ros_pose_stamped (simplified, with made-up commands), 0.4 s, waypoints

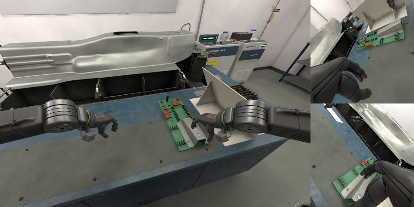R 426 -186 935, 0 0 -100, 86 50 0, 66, tips 12 0 104, 20 78 106, 5 78 105, -9 34 55, -18 32 50. L 425 183 936, 0 0 -100, -87 50 0, 24, tips 12 -21 104, 19 -58 106, 6 -58 106, -8 -33 55, -18 -32 50. Base. Head 0 40. Camera 138 0 1332, 76 0 -65, 0 -100 0
right_pose: {position: {x: 0.4255, y: -0.1859, z: 0.9348}, orientation: {x: 0.498, y: 0.867, z: 0.000, w: 0.002}}
right_gripper: {position: 0.0658}
right_thumb: {thumb_x: 0.0124, thumb_y: -0.0001, thumb_z: 0.1044}
right_index: {index_x: 0.0201, index_y: 0.0784, index_z: 0.1055}
right_middle: {middle_x: 0.0049, middle_y: 0.0783, middle_z: 0.1053}
right_ring: {ring_x: -0.0086, ring_y: 0.0338, ring_z: 0.0555}
right_little: {little_x: -0.0177, little_y: 0.0325, little_z: 0.0503}
left_pose: {position: {x: 0.4254, y: 0.1830, z: 0.9365}, orientation: {x: 0.500, y: -0.866, z: 0.000, w: 0.001}}
left_gripper: {position: 0.0237}
left_thumb: {thumb_x: 0.0122, thumb_y: -0.0214, thumb_z: 0.1044}
left_index: {index_x: 0.0195, index_y: -0.0575, index_z: 0.1058}
left_middle: {middle_x: 0.0057, middle_y: -0.0580, middle_z: 0.1056}
left_ring: {ring_x: -0.0082, ring_y: -0.0334, ring_z: 0.0551}
left_little: {little_x: -0.0178, little_y: -0.0324, little_z: 0.0496}
base: {forward: 0.0000, left: 0.0000, turn_left: 0.000}
head: {pan: 0.001, tilt: 0.700}

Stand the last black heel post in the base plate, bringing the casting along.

right_pose: {position: {x: 0.4719, y: -0.1967, z: 0.9207}, orientation: {x: 0.277, y: 0.961, z: -0.002, w: 0.003}}
right_gripper: {position: 0.0655}
right_thumb: {thumb_x: 0.0125, thumb_y: 0.0004, thumb_z: 0.1043}
right_index: {index_x: 0.0201, index_y: 0.0786, index_z: 0.1055}
right_middle: {middle_x: 0.0049, middle_y: 0.0784, middle_z: 0.1053}
right_ring: {ring_x: -0.0087, ring_y: 0.0336, ring_z: 0.0548}
right_little: {little_x: -0.0174, little_y: 0.0325, little_z: 0.0504}
left_pose: {position: {x: 0.4252, y: 0.1830, z: 0.9366}, orientation: {x: 0.500, y: -0.866, z: -0.001, w: 0.002}}
left_gripper: {position: 0.0239}
left_thumb: {thumb_x: 0.0124, thumb_y: -0.0212, thumb_z: 0.1044}
left_index: {index_x: 0.0194, index_y: -0.0576, index_z: 0.1057}
left_middle: {middle_x: 0.0058, middle_y: -0.0580, middle_z: 0.1055}
left_little: {little_x: -0.0173, little_y: -0.0325, little_z: 0.0492}
head: {pan: 0.003, tilt: 0.699}
